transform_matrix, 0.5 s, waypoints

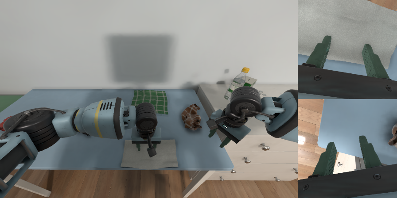R 439 -280 912, 0 0 -100, 86 51 0, 41. L 438 10 847, -1 0 -100, 0 100 0, 56. Base. Head 0 40. Camera 192 0 1338, 77 0 -64, 0 -100 0
right matrix: -0.509 0.861 -0.002 0.439 0.861 0.509 0.001 -0.280 0.002 -0.002 -1.000 0.912; gripper: 0.041
left matrix: -1.000 0.002 -0.007 0.438 0.002 1.000 0.001 0.010 0.007 0.001 -1.000 0.847; gripper: 0.056
base: 0.000 0.000 0.000
head: 0.001 0.698

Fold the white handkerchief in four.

right matrix: -0.509 0.861 -0.001 0.439 0.861 0.509 0.000 -0.280 0.000 -0.001 -1.000 0.912
left matrix: -1.000 0.003 -0.005 0.437 0.003 1.000 -0.002 -0.003 0.005 -0.002 -1.000 0.821
